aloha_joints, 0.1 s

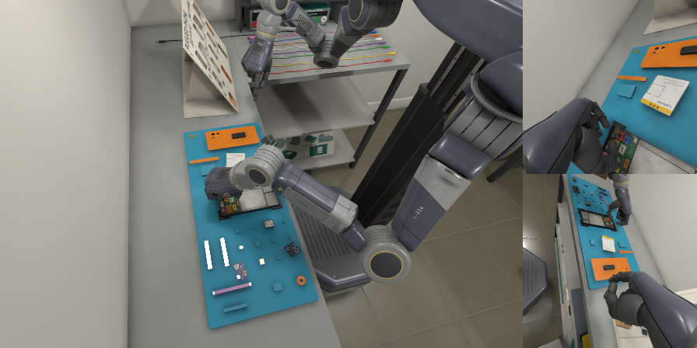R joints 88 39 -65 120 64 -108 -33, 335 -300 929, -13 -14 -98, 69 70 -19, 0, tips 33 78 94, 29 110 122, 5 40 64, -10 37 59, -22 38 55. L joints 30 40 -68 90 33 -68 8, 518 37 839, -1 0 -100, -81 58 1, 11, tips 18 -28 106, 17 -66 108, 7 -43 74, -10 -40 66, -21 -39 60. Torso joints 575. Base. Camera 553 447 1518, -18 -55 -82, -97 24 5
[0.525, 0.700, -1.192, 1.570, 0.585, -1.179, 0.139, 0.12, 0.018, -0.028, 0.106, 0.017, -0.066, 0.108, 0.007, -0.043, 0.074, -0.010, -0.040, 0.066, -0.021, -0.039, 0.060, 1.536, 0.674, -1.127, 2.102, 1.116, -1.878, -0.578, 0.00, 0.033, 0.078, 0.094, 0.029, 0.110, 0.122, 0.005, 0.040, 0.064, -0.010, 0.037, 0.059, -0.022, 0.038, 0.055, 0.575, 0.000, 0.000, 0.000]

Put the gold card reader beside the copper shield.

[0.327, 0.759, -1.144, 1.446, 0.553, -1.136, 0.238, 0.12, 0.018, -0.028, 0.106, 0.017, -0.066, 0.108, 0.007, -0.043, 0.074, -0.010, -0.040, 0.066, -0.021, -0.039, 0.060, 1.532, 0.679, -1.123, 2.098, 1.121, -1.882, -0.575, 0.00, 0.033, 0.078, 0.095, 0.029, 0.110, 0.122, 0.005, 0.040, 0.064, -0.010, 0.037, 0.059, -0.022, 0.037, 0.055, 0.575, 0.000, 0.000, 0.000]
